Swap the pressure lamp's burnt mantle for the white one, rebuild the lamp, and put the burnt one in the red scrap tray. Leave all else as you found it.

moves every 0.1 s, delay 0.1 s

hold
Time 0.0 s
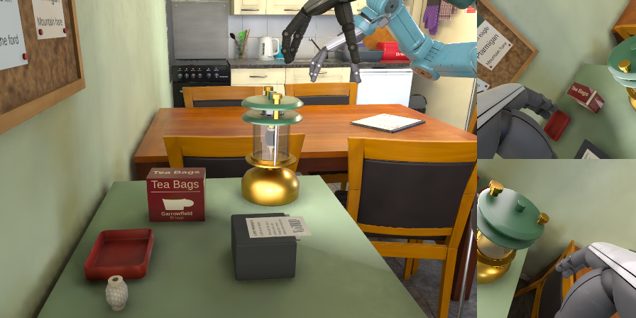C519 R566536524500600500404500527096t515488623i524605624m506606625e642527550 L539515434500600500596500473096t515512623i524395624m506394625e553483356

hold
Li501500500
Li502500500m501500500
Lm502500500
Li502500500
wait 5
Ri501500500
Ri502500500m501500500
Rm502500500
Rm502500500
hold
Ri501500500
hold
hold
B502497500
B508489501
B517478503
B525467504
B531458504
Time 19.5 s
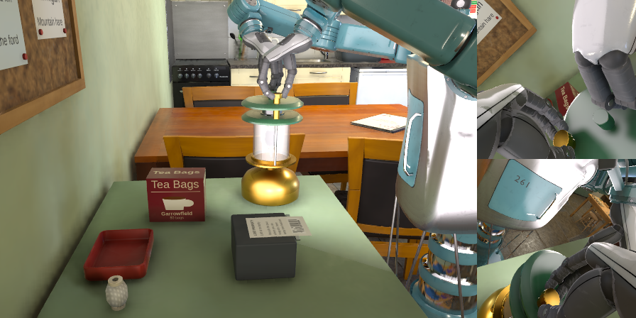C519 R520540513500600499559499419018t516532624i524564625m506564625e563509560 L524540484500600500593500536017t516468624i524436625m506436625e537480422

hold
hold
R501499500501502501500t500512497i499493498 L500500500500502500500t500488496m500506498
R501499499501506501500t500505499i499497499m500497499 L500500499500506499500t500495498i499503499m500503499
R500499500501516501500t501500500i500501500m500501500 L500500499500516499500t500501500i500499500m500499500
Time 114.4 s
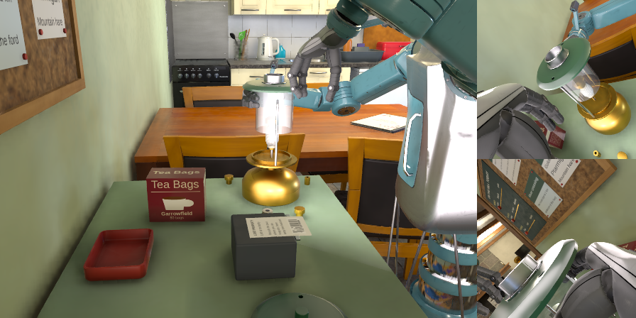C519 R522547499550500414414500450090t516493625i523598627m505597627e587559573 L541535455500600500572500431052t515487624i524420626m507419625e547491365

R500503500
R501500500
hold
Rt501530503
R500500500500502500500
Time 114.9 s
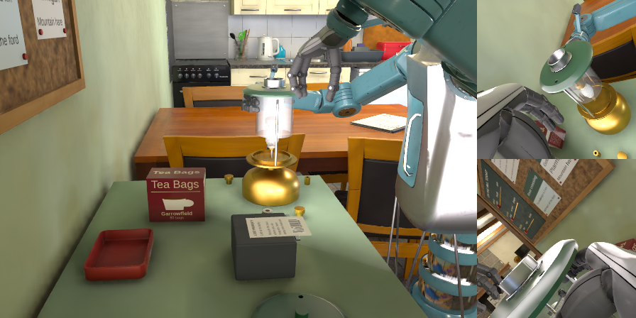C519 R522549499550500414414500450090t516493625i523598627m505597627e587560572 L541535455500600500572500431052t515487624i524420626m507419625e547491365

R500501500500503500500
R501501500500503500500
hold
R500502501
R500505501
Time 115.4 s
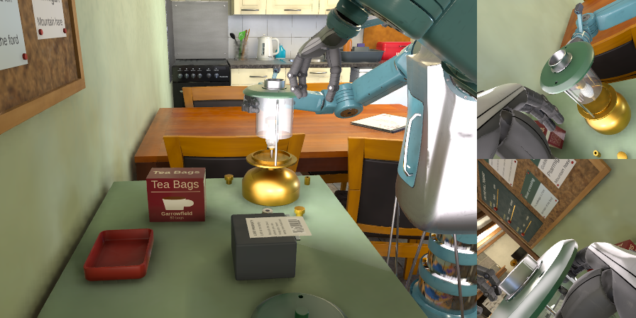C519 R522549499547500412412500453090t515493625i523598627m505597627e589561573 L541535455500600500572500431052t515487624i524420626m507419625e547491365

R500507500
R500507499t501529503i500489502m501482499
hold
R500501500
hold
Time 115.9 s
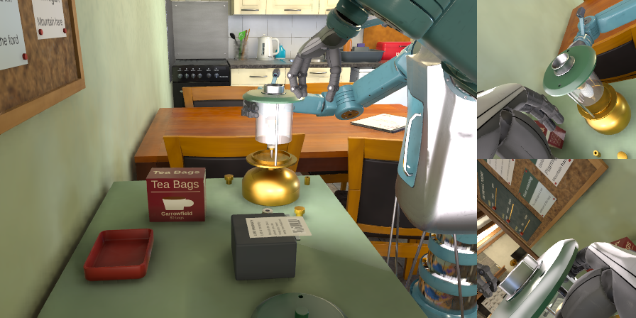C519 R522552499547500412412500453090t514493625i523598627m506597627e589562572 L541535455500600500572500431052t515487624i524420626m507419625e547491365

hold
R499508501
R498517501
R498522501
R499521501
R500517501
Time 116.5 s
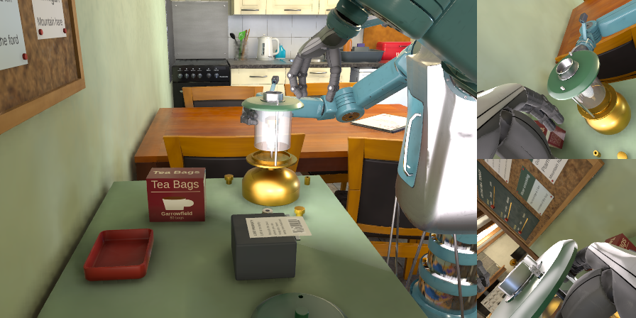C519 R521558499547500412412500453090t514493625i523598627m506597627e589564570 L541535455500600500572500431052t515487624i524420626m507419625e547491365

R500512500
R500509500
R500507500
hold
R500501500
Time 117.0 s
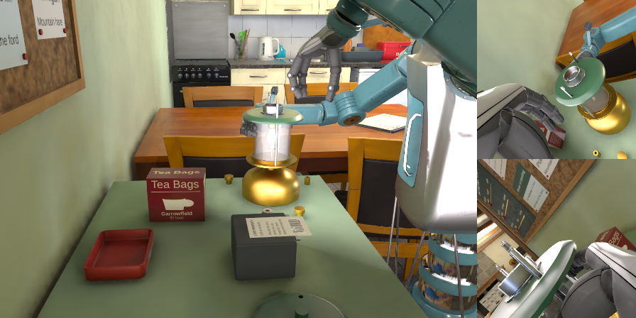C519 R521565500547500412412500453090t514493625i523598627m506597627e590567568 L541535455500600500572500431052t515487624i524420626m507419625e547491365

hold
hold
Rt500522503i500492502m500487500 L487501504500497500500t500497500i500503500m500503500e498497505
R500500501t500507502i500497501m500495501 L474503509500495500500t500495500i500505500m500505500
R495500509t500499500i500499500m500501500 L472515510500493500500i500505500m500505500
R490500519t500499500i499500500m500501500 L477530508500492500500t500496500i500505500m500505500
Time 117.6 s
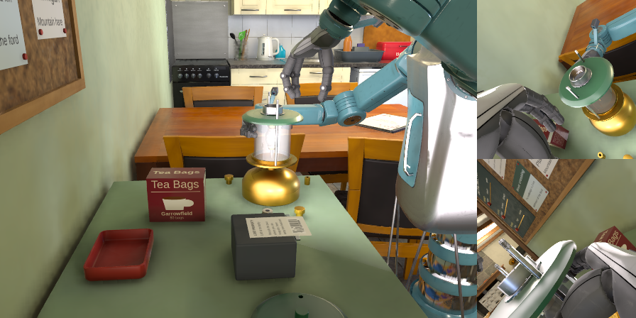C519 R521566500547500412412500453091t515492624i523599626m506597627e590566568 L535535457500600500575500434048t515485624i524422626m506422625e546490367

R486500527i500501500m500502500 L483545505500491500500i500502500m500501500
R484500531t500498500i500504499m500504500 L487554505500490500500t501488498i500506499m500505499e484520513
R486500526t500497499i501506498m500507499e485485499 L489559504500490501500t500499500i500502500m500501500
R489500519i501505498m500506499e488486498 L489559504500490501500t501490498i500506499m500506499
R495499511i501505499 L490558503501490501500t500504501i500498500m500499501
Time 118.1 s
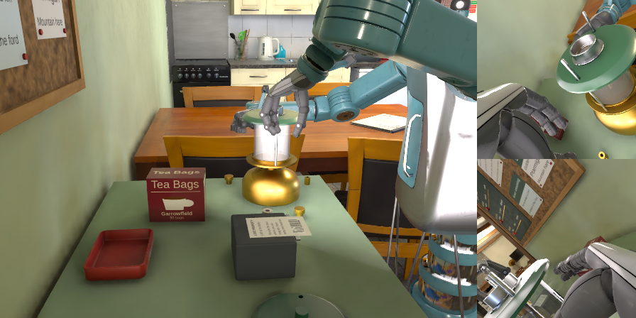C519 R514566512547500412412500453096t515490624i523601626m506601627e584562568 L526559460501600500585499447032t516475624i524429625m506428625e538499375

Rm500502499 L490560503501490500500
Rt500499500 L489559504500490500500
L489557504500490500500m500499500
Ri500501500m500501500 L492546503500492501500e494528515
L494533501500494501500
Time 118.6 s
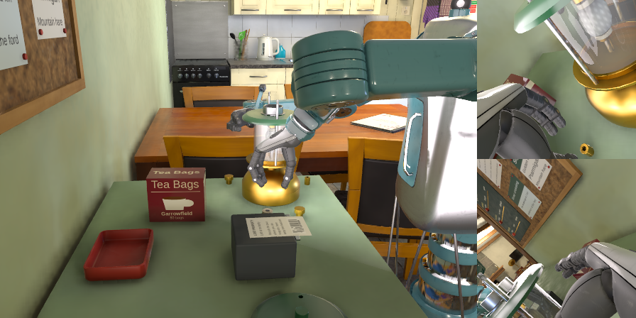C519 R513565515547500412412500453096t515488623i524605624m506606625e582560567 L520590462501600500593499463037t515479624i524427625m506427626e531518384

L497518501
hold
hold
hold
hold
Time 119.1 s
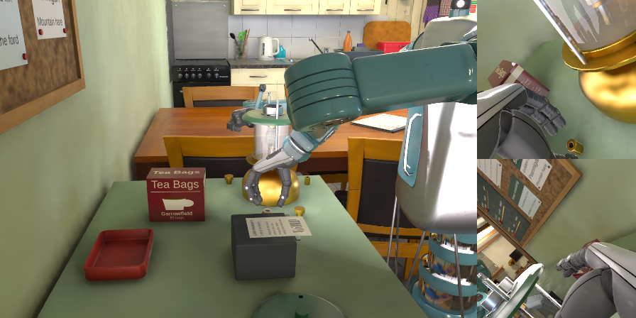C519 R513565515547500412412500453096t515488623i524606624m506606625e582560567 L519599463500600500595500468037t515479624i524427625m506427625e530524387

R504500506506504498500t500502501i500497501m500497500
R510499513513509496500t500508501i500492501m500491500
R517498520519513495500t500512501i500489501m500488500
R521498522522516494500t500513501i500488500m500488500
R522501519524518493500i500489500m500488500
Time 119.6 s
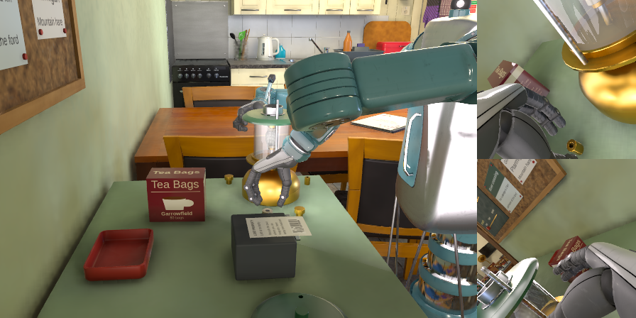C519 R517566521535517408407513467086t515496624i524596626m506597625e592558578 L519599463500600500595500468037t515479624i524427625m506427625e530524387

R522505513525518493500i500489500m500488500
R522510505525517493500t500503498i500489500m500488500
R522514498524517493500t500507499i500489500m500488500
R522517493524517493500t500510500i500490500m500489500
R522519491525517493500t500511500i500495500m500495500
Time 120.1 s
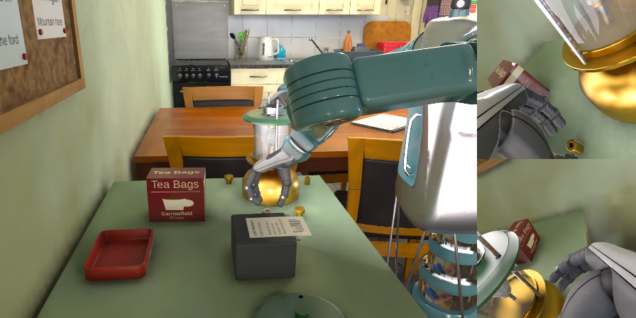C519 R528572525510555417405531509056t515507624i524579626m506579625e611542596 L519599463500600500595500468037t515479624i524427625m506427625e530524387

R521520490525517493500t500511500i500496500m500497500
R519521490525518493500t501506499i500495499m500496499
R518521490525518494500t500499500i500498500m500499500
R519521490525518494500t500502500
R519521489525518493500t501511499i499496499m500496499
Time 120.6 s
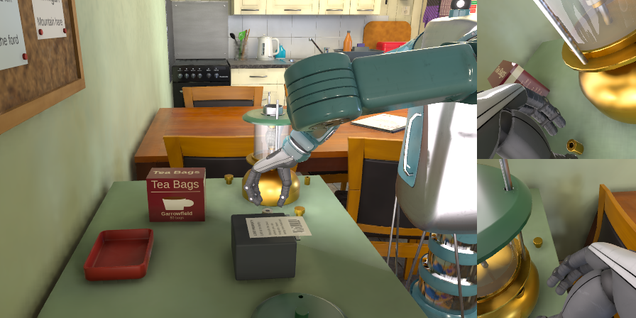C519 R539584521497585448419528551040t515517624i524572625m506573625e605542594 L519599463500600500595500468037t515479624i524427625m506427625e530524387

R518521489525518493500t500502500i500501500m500501500
R516520489523516493500t500501500m500501500e454516459
R515518489520514493500e453497462
R514516491518512494500t500499500e448472465
R511514494516510495500e452462466
